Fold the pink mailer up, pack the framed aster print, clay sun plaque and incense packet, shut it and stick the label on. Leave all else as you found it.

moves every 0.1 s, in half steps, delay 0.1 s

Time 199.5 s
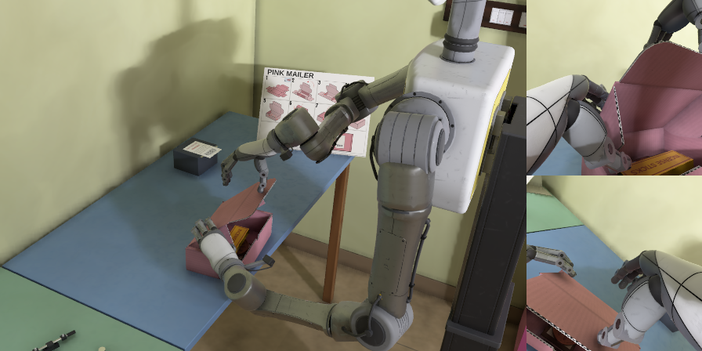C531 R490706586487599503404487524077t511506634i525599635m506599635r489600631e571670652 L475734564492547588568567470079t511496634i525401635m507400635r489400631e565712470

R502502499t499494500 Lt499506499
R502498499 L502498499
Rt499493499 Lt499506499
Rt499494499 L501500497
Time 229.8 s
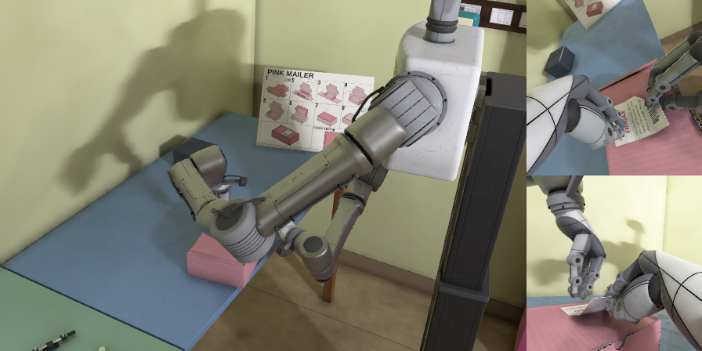C531 R494736584426553542489429570000t518549632i525556635m506552633r489547630e580707615 L476735586498599484490484402000t518455634i525445635m507446635r489444631e494672489

Rt493522489 L506500504500500500500t500497499
Rt493522489m500497499 Lt500498499
Rt493522489
Rt493522489
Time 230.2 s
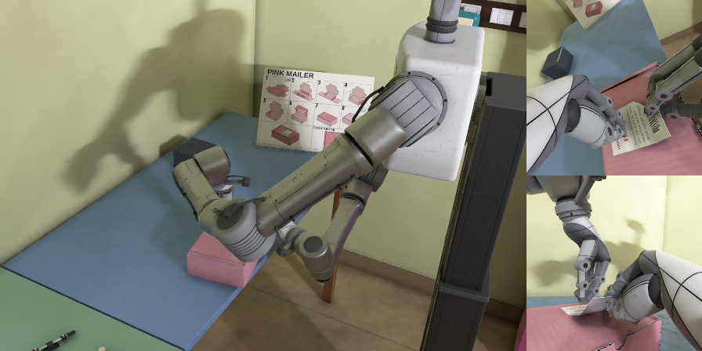C531 R494736584426553542489429570000t518549632i525556635m507552633r489547630e579707615 L477736588499599484490484402000t518455634i525445635m507446635r489444631e494673490

Rt493522489
R502498504t493522489 L502498504
Rt493522489
Rt493522489
R503500501t493522489i494476486
Rt493522489
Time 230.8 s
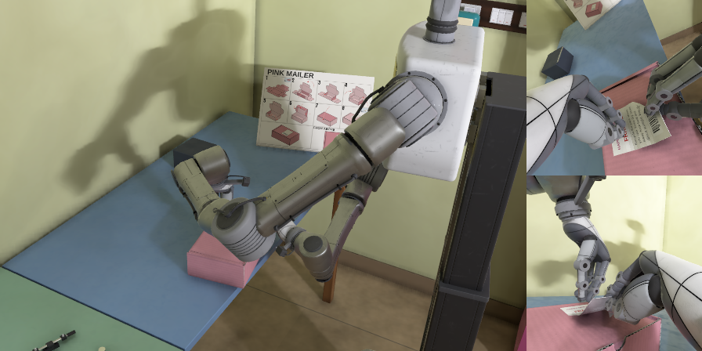C531 R494736585426553542489429570000t518549632i525556635m507552633r489547630e580707616 L477736588499599484490484402000t518456634i525445635m507446635r489444631e494673490

R503498501t493522489
R503496501t493522489i494476487 L503506501
R503494501t493522489 L503514501t500497499
R503494501t493522489 L503520501t500497499
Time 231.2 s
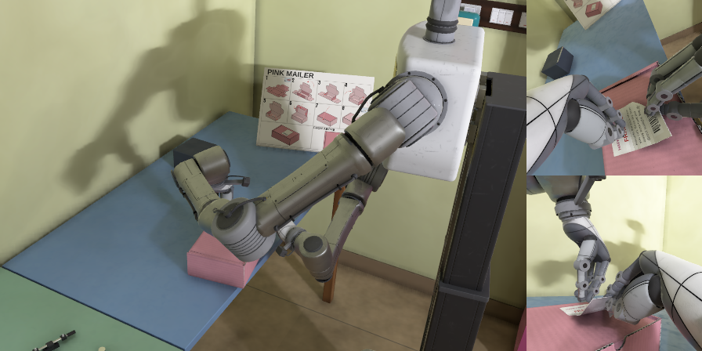C531 R494736585426553542489429570000t518549632i526556635m507552633r489547630e580707616 L477736588499599485490484402000t518456634i525445635m507446635r489444631e494673490

R503494501t493522489 L503522501t500497499
R503494501t493522489 L504522500t500497499
Rt495519492i495479489m500498499 L504524498t500498499
R502496504t497508497i498491496m500499499 L503524497i500499500
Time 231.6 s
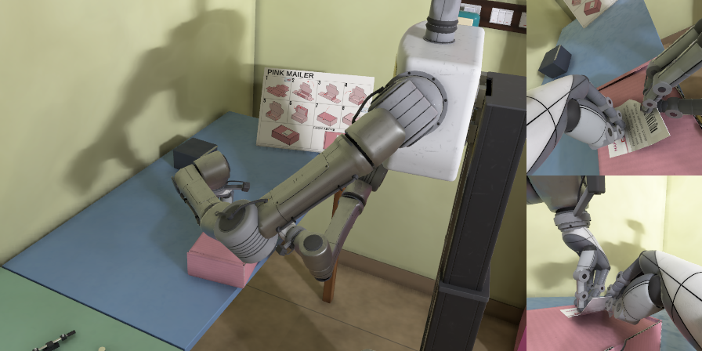C531 R494735585426553542489429570000t518549632i525556635m507552633r489547630e579707616 L477740589499599485490485402000t517456634i525447635m507447635r489444631e495675491

R502492504t500500499i499500500m500501500
R501488506t500499500i500501500r500501500 Lm500498501
R502486508t500501500i500499500 Lt502492498i500499501m500499501
R502486510t500501500i500499500 Lt505475489i498509496m500504498
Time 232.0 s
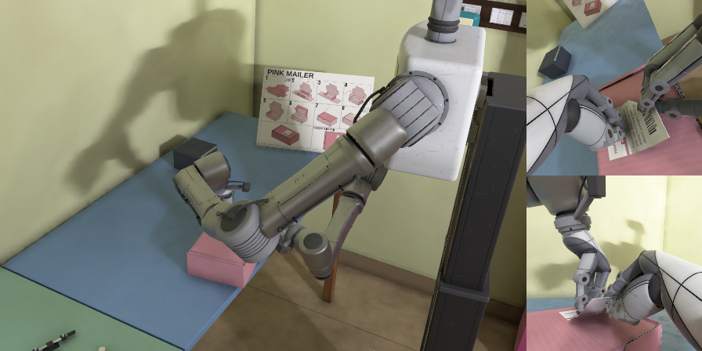C531 R494734585426553542489429570000t518548632i525557636m506552633r489547630e579707617 L477740590499599485490485402000t517459634i524449633m506449634r489444631e496675492

R502486508t500501499i499500499m500502500r500501500 Lt508461478i496517491m499508495
R501490506t500498499i499504499m500505500r500505500e509504500 Lt509457474i495519489m499509494
R500492504t500500499i499502499m500505501r500504501e516504497 Lt506458475m499508495
R502492504t500498499i500505500m500507501r500506501e514504496 Lt506458476i495520489
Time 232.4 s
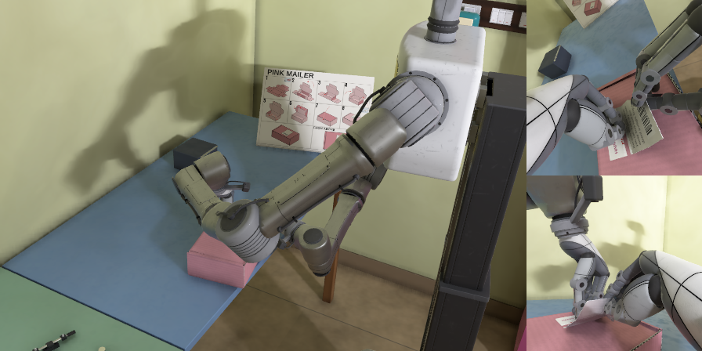C531 R494732587426553542489429570000t517544633i525559635m506554633r489549629e580708618 L477740590499599485490485402000t518456633i524449633m505452632r489444631e496675492

R502492504t500497500i500502500r500507501e512504497 Lt506459476
R502494504t499492500i500505501m500507501r500509500e512504497 Lt506459476m501503498
R502494504i500502501m500504501r500510501e512502497 Lt506460476
R500494504t498491500i500505500m500506500r500510501e511502495 Lt507466480i496518491m501502499
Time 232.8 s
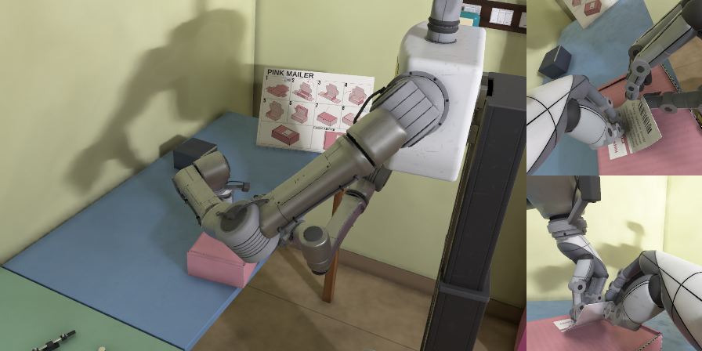C531 R494730587426553542489429570009t516537633i525563635m506562634r489558630e583708618 L477740589499599485490485402000t518454633i525448634m505454630r489445631e495675492

Rt498489500i500507500m500508500r500511501e511504495 Lt506473486i497513494m501500501
R501496502t498486500i500510500m500510501r500511500 Lt504481491i499508497m500497502
Rt498487500i500508500m500508501r500509500 Lt502489495i501503499m500495503
Rr500505500 Lt501497498i503498501m500493504
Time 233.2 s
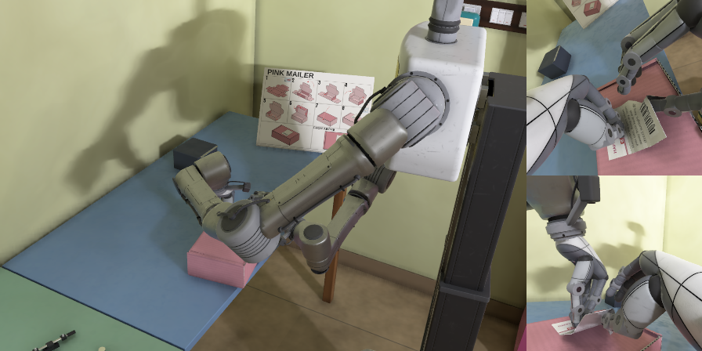C531 R494730588426553542489429570030t515526633i525572636m507572635r489572631e585709617 L477740589499599485490485402000t517456634i523448634m506454631r489445631e495675492

Rt499496501 Lt500500499i501494502m500493504
Rt501506501 Li502493502
Rt501508501 Lt500498498
Rt501507500 Lm500497501
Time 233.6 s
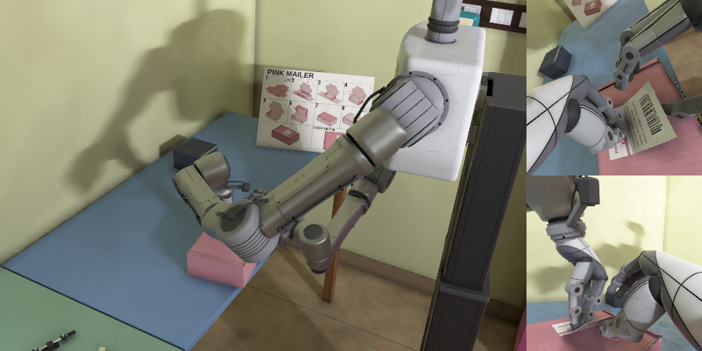C531 R494730588426553542489429570041t513518634i525576635m507576636r489577631e585709617 L477740590499599485490485402000t517460634i524450633m506449634r489445631e495675492

hold
R498500501 Li502493503
hold
Lm501497502
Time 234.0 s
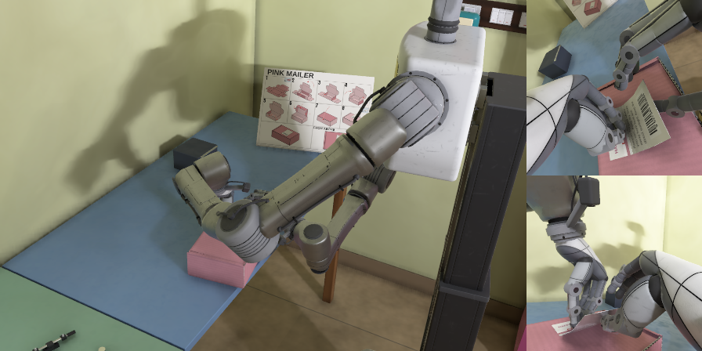C531 R493730588426553542489429570035t514525634i525576635m507576636r489577631e585709617 L477740590498599485490485402000t517460633i524450633m506449633r489445631e496675492

hold
hold
R504498498 L503522492
R506496499 L503524492t500498500
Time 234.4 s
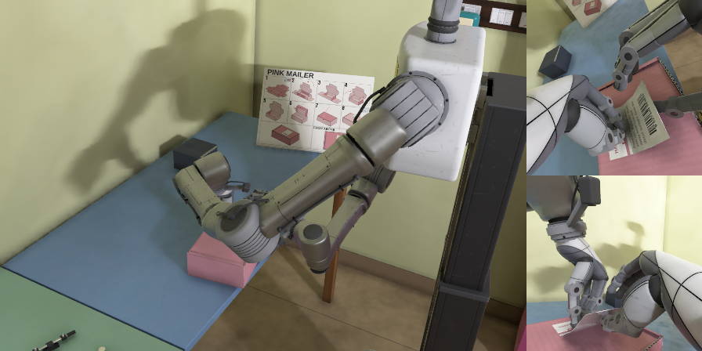C531 R493730588426553542489429570035t514525634i525576635m507576636r489577631e585709617 L477740590498599485490485402000t517460633i524450633m506449633r489445631e496675492

R508496498
R508498498 Li502492503
R505498497e511502495 Lm500497502
R505496497e515502493
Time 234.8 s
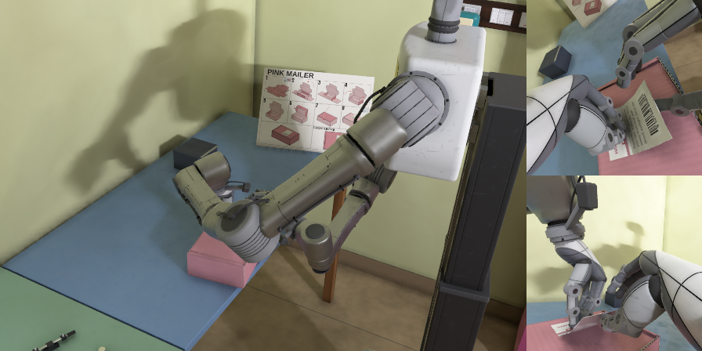C531 R495729588426553542489429570035t514525634i525576635m507576636r489577631e586709617 L477740590498599485490485402000t517461633i524450632m506450633r489445631e496676492

R508496498 Lt502490497i501497502m500499501
R508496498 Lt505473488i499506497m500503498
R506496499 Lt509459478i496515492m499508496
R505496497 Lt509459476i496516491m499508495
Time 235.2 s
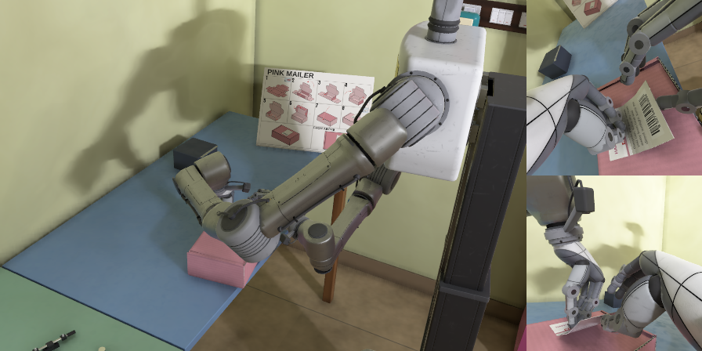C531 R496728587426553542489429570035t514525634i525576635m507576636r489577631e588710616 L477740590498599485490485402000t517458633i524451632m506450633r489445631e496675492

R507496497 Lt509460477
R508496498e515504493 Li496518491m501503498
R506496499 Lt509460477i496519490m501503498
R506496499
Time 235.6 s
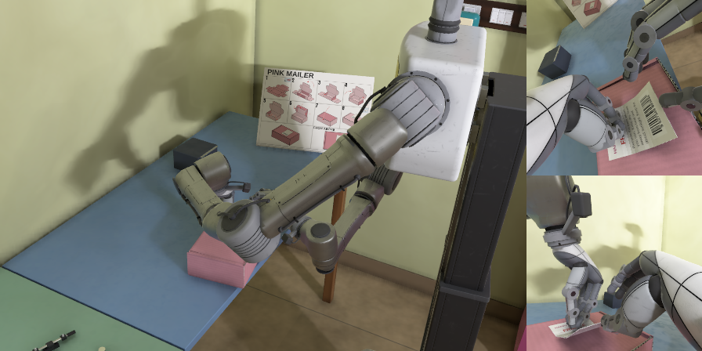C531 R498728586426553542489429570035t514525634i525576635m507576636r489577631e590710615 L477740590499599485490485402000t518456633i523449633m505454630r489445631e496676492

R506496499 Lt509460477
R506498499
Lt506459477i495520490
Lt507466482i496515493m499502499
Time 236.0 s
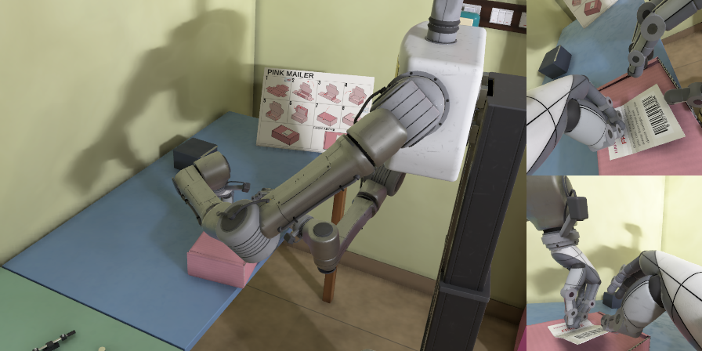C531 R499727586426553542489429570035t514525634i525576635m507576636r489577631e591710615 L477740590499599485490485402000t518455633i524449633m507453631r489445631e495675492

Lt505474487i498510495m499499500
Lt504482492i499505498m499497502
Lt502491496i499500500m500495503
R503498501 Lt500500499i500494503m500493504
